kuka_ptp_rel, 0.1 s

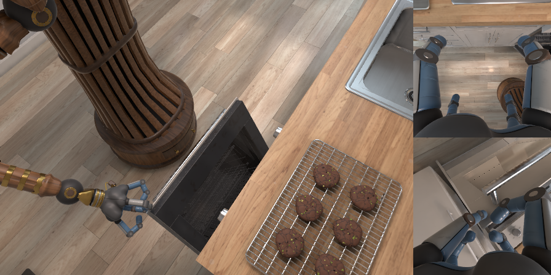R joints 99 82 -134 112 -15 1 75, 553 -460 651, 72 39 -58, 51 27 81, 11, tips 0 4 176, 34 0 132, 0 34 133, -34 0 132. L joints -17 113 74 114 86 99 -145, 553 569 1147, 41 0 -91, 64 -72 28, 195, tips 0 110 179, 110 0 179, 0 -110 179, -110 0 179. Torso joints 191. Camera 881 -501 1679, -29 35 -89, 82 57 -4

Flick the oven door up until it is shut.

R: PTP_REL {A1 -2.32, A2 0.34, A3 1.67, A4 -0.05, A5 2.04, A6 -2.96, A7 1.26}
R: GRIP(0.0)
L: PTP_REL {A1 -0.05, A2 0.01, A3 -0.04, A4 0.02, A5 -0.02, A6 0.01, A7 0.01}
